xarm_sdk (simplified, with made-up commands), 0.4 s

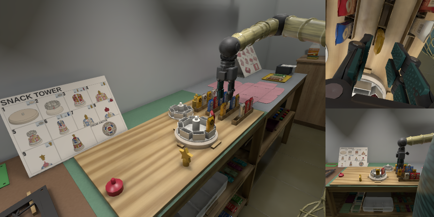R 568 -363 922, -1 1 -100, -79 61 1, 34. Base. Camera 735 479 1246, 16 -89 -42, -99 -15 -5
arm.set_servo_cartesian([568.1, -362.7, 921.6, 179.4, 0.1, -127.6])
arm.set_gripper_position(260)
base.move(0.0, 0.0, 0.0)

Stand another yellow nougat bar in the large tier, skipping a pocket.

arm.set_servo_cartesian([567.5, -365.2, 918.2, 179.6, -0.3, -127.5])
